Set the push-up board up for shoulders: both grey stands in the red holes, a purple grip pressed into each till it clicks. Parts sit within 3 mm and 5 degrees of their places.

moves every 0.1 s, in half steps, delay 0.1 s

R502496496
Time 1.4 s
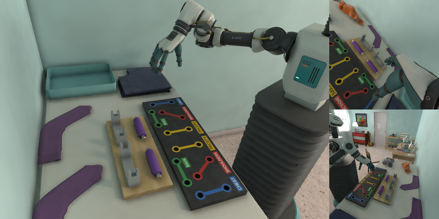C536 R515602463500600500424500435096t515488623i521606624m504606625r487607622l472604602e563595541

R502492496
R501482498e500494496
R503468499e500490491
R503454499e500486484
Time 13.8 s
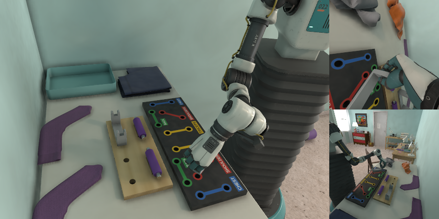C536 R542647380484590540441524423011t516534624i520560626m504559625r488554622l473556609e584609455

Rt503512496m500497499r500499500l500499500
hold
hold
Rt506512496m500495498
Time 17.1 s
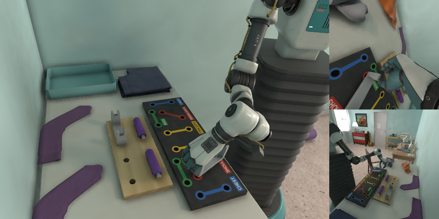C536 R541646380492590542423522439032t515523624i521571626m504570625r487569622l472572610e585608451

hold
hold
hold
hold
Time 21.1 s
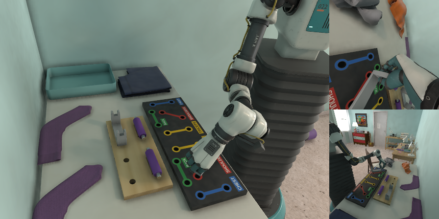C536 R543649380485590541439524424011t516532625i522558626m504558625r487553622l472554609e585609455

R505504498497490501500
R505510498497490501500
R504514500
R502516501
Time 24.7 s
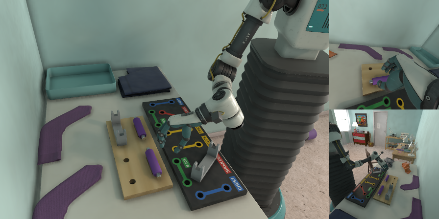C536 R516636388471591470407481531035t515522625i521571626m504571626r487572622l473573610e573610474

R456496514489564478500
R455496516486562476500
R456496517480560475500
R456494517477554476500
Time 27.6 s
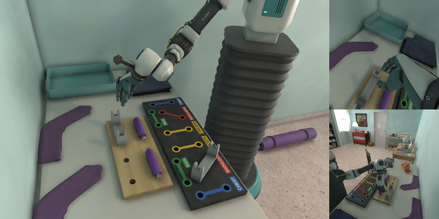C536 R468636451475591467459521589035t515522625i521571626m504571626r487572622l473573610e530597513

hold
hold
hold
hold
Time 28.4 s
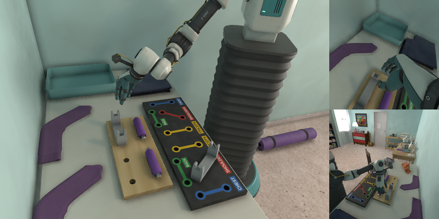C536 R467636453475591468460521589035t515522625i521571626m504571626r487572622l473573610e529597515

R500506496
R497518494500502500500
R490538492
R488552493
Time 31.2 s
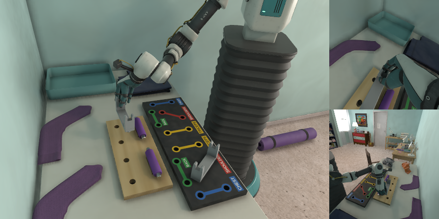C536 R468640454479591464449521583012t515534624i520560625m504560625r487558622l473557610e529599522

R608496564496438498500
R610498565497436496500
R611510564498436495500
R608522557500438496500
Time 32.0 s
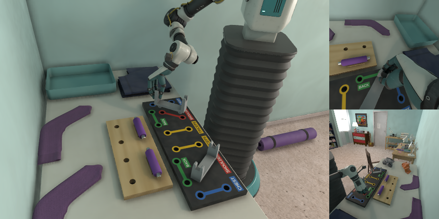C536 R507645476511590458406524526012t515534624i520560625m504560625r487558622l473557610e526585569

R505510498
hold
R502498496
hold
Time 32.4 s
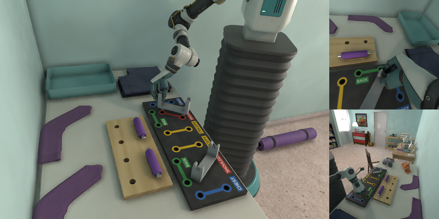C536 R509649477514590459405524522012t515534624i520560625m504560625r487558622l473557610e531588571

hold
hold
hold
R501498494
hold
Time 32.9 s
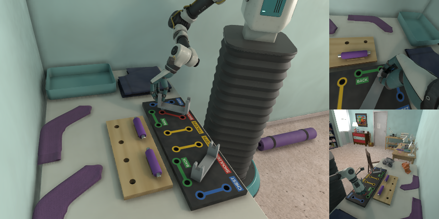C536 R509649477514590459405524522012t515534624i520560625m504560625r487558622l473557610e531588571

hold
hold
R502502496502494501500
R500506496501492503500
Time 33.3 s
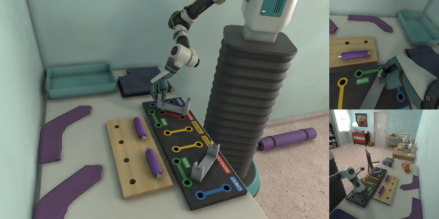C536 R509649477514590459405524522012t515534624i520560625m504560625r487558622l473557610e531588571

R500512496501492503500
R502516496
R502518496502498501500
R502516496
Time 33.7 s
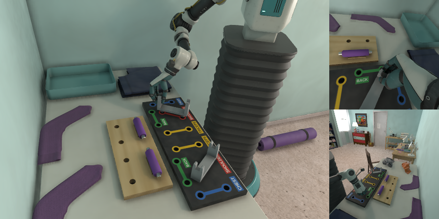C536 R509652476514591460404523518012t515534624i520560625m504560625r487558622l473557610e533590571

R501514498
R503512499
R501512498
R502510496
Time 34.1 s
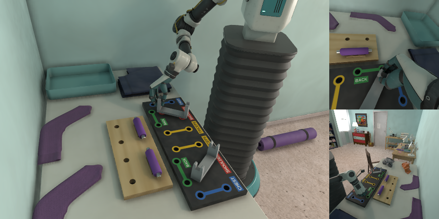C536 R509655476514591461404522518012t515534624i520560625m504560625r487558622l473557610e537593570

R502508496
R503506499
hold
hold
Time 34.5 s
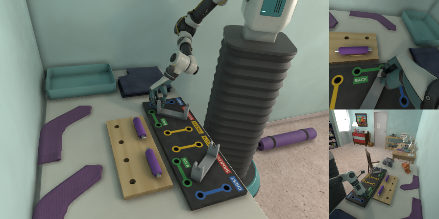C536 R508657476514591461404522518012t515534624i520560625m504560625r487558622l473557610e539595570

hold
R502496496t500508498i500496499m500498499r500499500
R502494496t500501500i500499500m500499500r500499500
R504480500t500498500i500502500m500502500r500502500l500502500
R505462507t500496500i500504500m500504500r500505500l500505500
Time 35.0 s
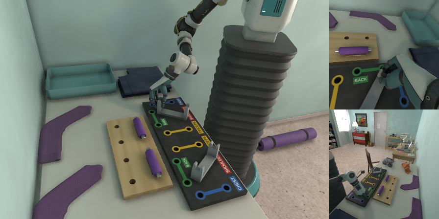C536 R508657476514591461404522518014t515532625i521561626m504561625r487558622l473557610e539595570

R504440514t500490500i500511500m500511500r500513500l500516500
R505424516t500487500i500513500m500512500l500513500
R504430502504498509500t500491500i500509500r500511500l501510500
R500446484508498518500t500499500i501500500m500501500r500502500l500503499
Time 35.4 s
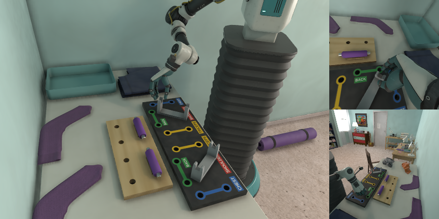C536 R509645479513591461404522517036t515521625i521573626m504572625r487571622l473571610e527583573

R493470464511498526500t500495500i500505500m500506500r500508500l500509499
R490486456512496532500
R489498450515494536500m500505500
R485500444513490542500l500502500
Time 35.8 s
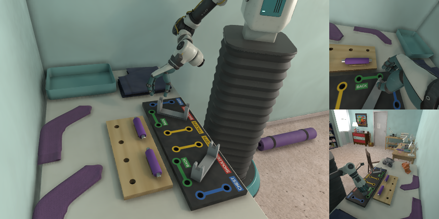C536 R506640473497595468401503516047t515516625i521578626m504578625r487579622l473580609e537595567

R479500431511482550500
R474500419515470547500
R469500412526460531500
R465498410540460518500
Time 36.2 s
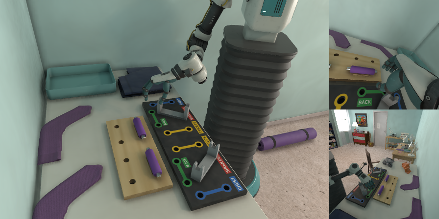C536 R501640460473593475404472500049t515515625i521579626m504579625r487580622l473581609e555609552

R464500412551470512500
R470508422551482512500
R481520439542490512500
R490524460529494509500
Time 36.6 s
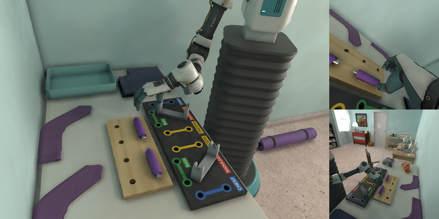C536 R494642445468595501409470473049t515515625i521579626m504579625r487580622l473581609e554612530

R496520482
R498510495504500502500
R501504503
R502498501499500502500
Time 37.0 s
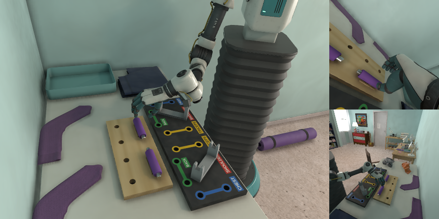C536 R492646441465593510410470468049t515515625i521579626m504579625r487580622l473581609e556612521

hold
hold
R502498501
hold
R501498503
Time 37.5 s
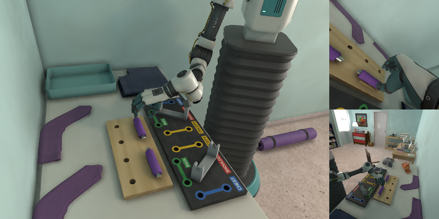C536 R492646441465593509410469468049t515515625i521579626m504579625r487580622l473581609e557612521

R502498505
hold
hold
hold
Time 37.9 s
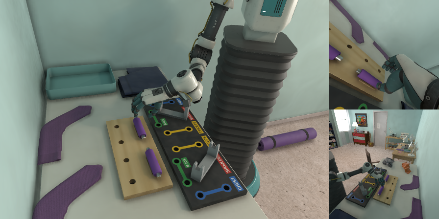C536 R492646442465593509410469468049t515515625i521579626m504579625r487580622l473581609e556612522

R500506500
R497520501
R493542501
R492556498t500502500i500499500r500497500l500497500
R492560498t500507499i500496499m500498499
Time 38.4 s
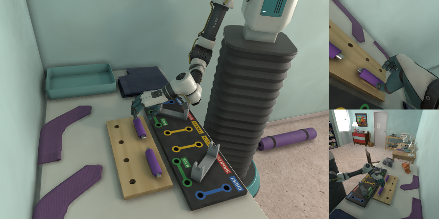C536 R491650442465593510410469469049t515515625i521579626m504579625r487580622l473581609e556612522

R493552496t500505500i500495500m500495500r500495500l500495500
R495536497t500505500i500495500r500495500l500494500
R496518498t500503500i500496500m500496500r500494500l500494500
R500506500t500504500i500495500m500495500r500494500l500494500
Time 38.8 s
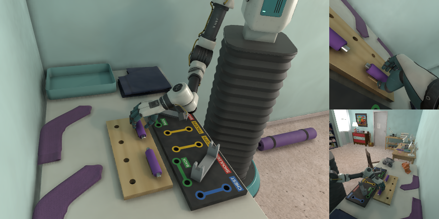C536 R489661441465593510410469468039t515521624i521574625m504575625r487575622l473576609e557612519

R502502501t500504500i500495500m500495500r500494500l500495500
R503500499t500504500i500495500m500495500r500494500l500495500
Rt500504500i500495500m500495500r500494500l500495500
R502500501t500499500i501500500m500495500r500494500l500495500
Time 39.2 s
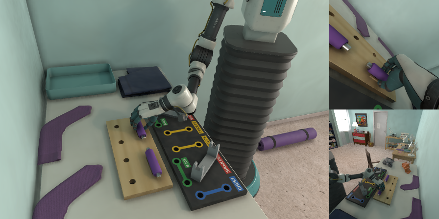C536 R489662441465593509410469468030t515524625i521569626m504569625r487567622l472569609e557612519

R502500501t501505499i500498499m500500499r500499499l500498500
Rt501512497i500495498m500499499r501498499
Rt502519495i500491498m500498499
hold
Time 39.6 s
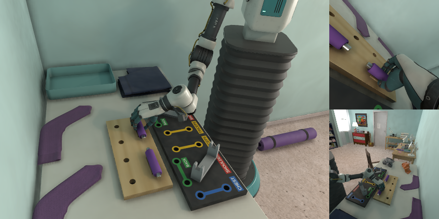C536 R489663441465593509410469468028t515525624i521568625m504568625r487565622l472565609e557612519

R502490501i500490498m500496499l500499500
R502476501
R506452506500496500500t501516496
R516426513500490500500
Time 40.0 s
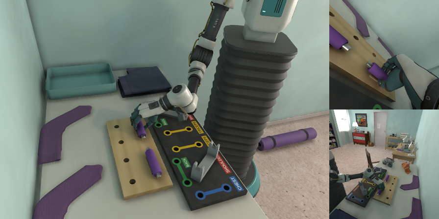C536 R489661441465593510410469468027t516526624i521568626m504568625r488565622l472564609e557612519

R535412528500476500500
R553412545500464500500
R567426560502452501500
R578444570499444502500
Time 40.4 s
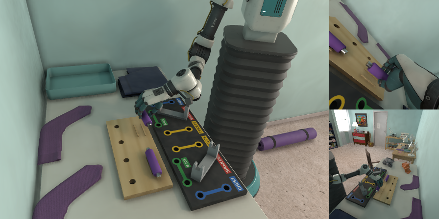C536 R495647446464593504416470456027t516526624i521568626m504568625r488565622l472564609e556612532

R585466574500440500500
R586482575500438500500
R584492571500438500500
R580498567500442500500
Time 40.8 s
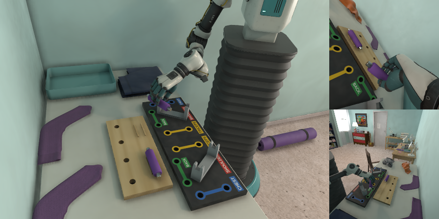C536 R511639460464593490439469427027t516526624i521568626m504568625r488565622l472564609e554606561

R568502556501450498500
R551510540499464497500
R533516523499476497500t500517495
R516514509
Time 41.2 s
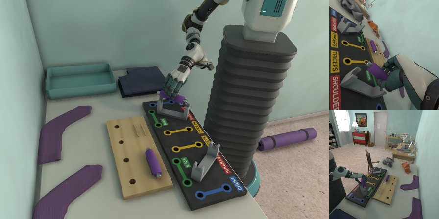C536 R524639471470593479467469411027t516526624i521568626m504568625r488565622l472564609e549592582

R507508499
hold
hold
hold
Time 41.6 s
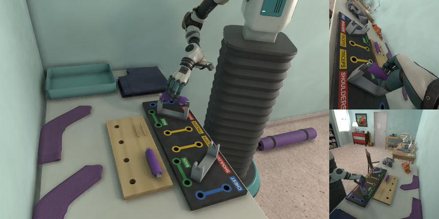C536 R526642472471593477471469409027t516526624i521568626m504568625r488565622l472564609e550590583

R501498498
hold
R501500498501496503500
R502504501501494503500t499516495m501496498
R502510501501494503500
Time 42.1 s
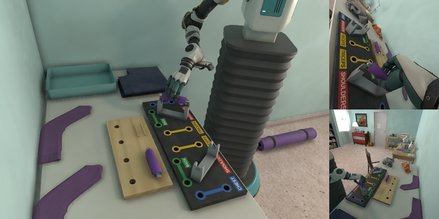C536 R526642472471593477472469409027t516526624i521568626m504568625r488565622l472564609e549590584

R501512498
R502514496500498500500
R502514496
R504514497
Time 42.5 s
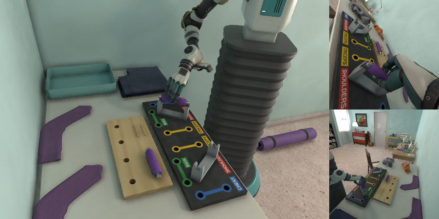C536 R526644473471593476475469408027t515526624i521568626m504568625r488565622l472564609e549589584

R504512497
R502512496
R502512496
R502510496
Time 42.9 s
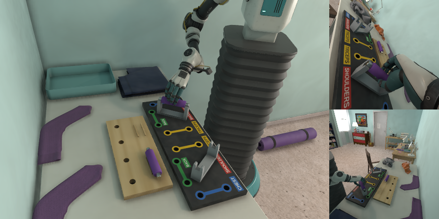C536 R526647473471593476475469408027t515526624i521568626m504568625r488565622l472564609e551591583

R503506499
hold
hold
R502498496
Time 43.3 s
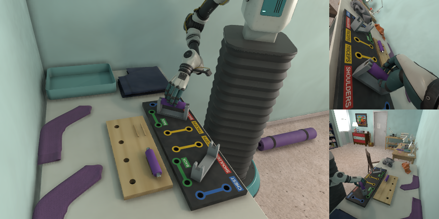C536 R526649473471593476475469408027t515526624i521568626m504568625r488565622l472564609e552592583

hold
Rt501516496i499490497m500496499r500497499
hold
hold
R503496495
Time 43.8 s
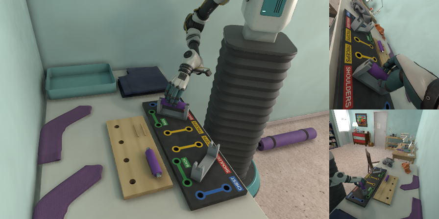C536 R526649473471593476475469408027t515526624i521567625m504567625r488564622l472564609e552592583

hold
hold
R502498496
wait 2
Rt501526492i499485496m500494498r500497499
R502498496t504541482i499477492m500490496r500495498
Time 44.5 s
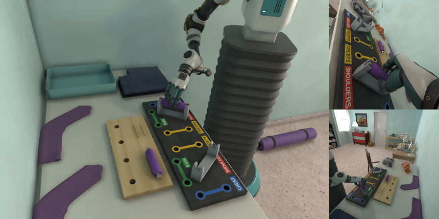C536 R526649472471593476475469408027t515526624i521567625m504567625r488564622l472564609e552592582

R502500496t505547476i499473489m500487495r501494498
R504506497t505547475i500471488m501486495l500499500
R504510497i501470488m501485495r501494498
R501512498
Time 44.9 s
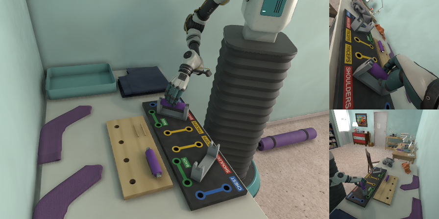C536 R526650472471593476475469408025t515528624i517568625m504567625r488564621l472564609e553593582

R501514498
R499518497
R499522497
R499528497t507547474i502471489
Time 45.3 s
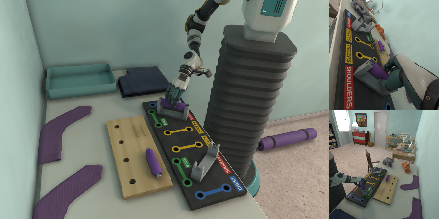C536 R526650472471592476476468408025t515528624i518568625m504567625r488564621l472563609e553593582

R499532497
R500498496503500499500
Ri489473489r500495499
R503500495
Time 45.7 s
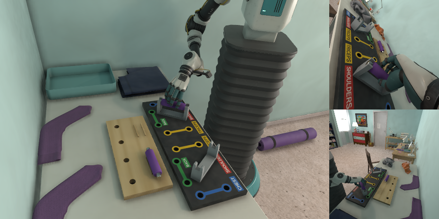C536 R526650472470592476475468409025t516528624i533567626m505567625r488564621l472563609e554593582

hold
Ri494471488r501494498
hold
R499496497
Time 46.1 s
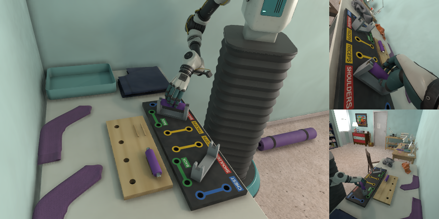C536 R526650472470593477476469408025t514528624i522569626m504567625r487564621l472563609e554593582

R499492497501502498500t507546475i502470488
R501486498
R502484496
R504486497
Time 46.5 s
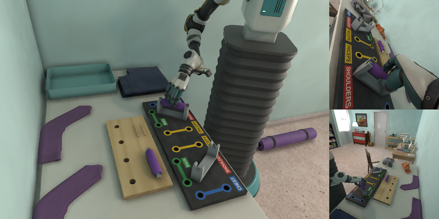C536 R526649472471593477475470408025t515528624i520568626m504567625r488563621l472563609e553593582

Rt504546475i499472489m500485494r500496499
hold
hold
R502502496t503544477i500473489m501486494
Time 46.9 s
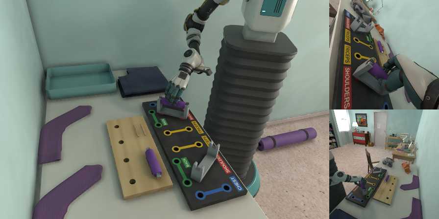C536 R526648472471593477475469408025t515528624i520568626m504567626r487563621l472563609e552592583

R502508496t501537483i501477492m501488495r500497499
R502508496t499531488i501481494m500490496r500498500
Rt499522493i500487497m500493498r500499500
Rt499508498i499495499m500497499r500499500
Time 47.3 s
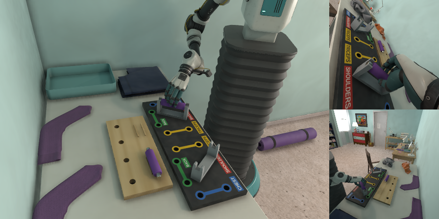C536 R526650472471593477475469408025t514527624i522568626m504567626r487564621l472563609e553593582

Rt501500500i499501500m500501500r500501500l500501500
R503496499t500498500i499503500m500503500r500503500l500504500
R503492499t500497500i499505500m500505500r500505500l500506500
R504480502t500487499i499513499m500513499r500513500l500515501
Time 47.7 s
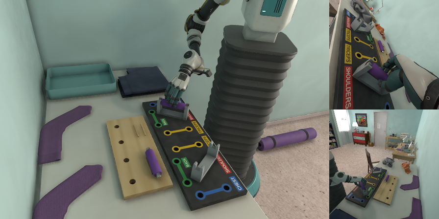C536 R526649472471593477475469408031t515525624i521570626m504570626r487566621l472566609e553593582

R504464502t500486499i500509499m500509499r500512500l500514500
R504444505t501492500i500504500m500505500
R503432499498504499500t500499500
R498444471496512495500
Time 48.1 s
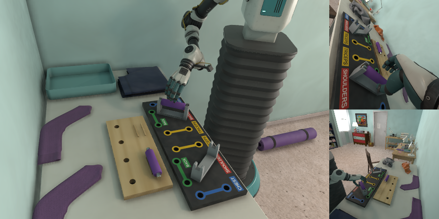C536 R526642473471593477475469408053t515512624i520579625m504579625r487578621l472580609e549589584

R489464437491520491500t500502501l500501500
R482484401485528485500
R477494380480534482500
R474498365475538479500t500501500
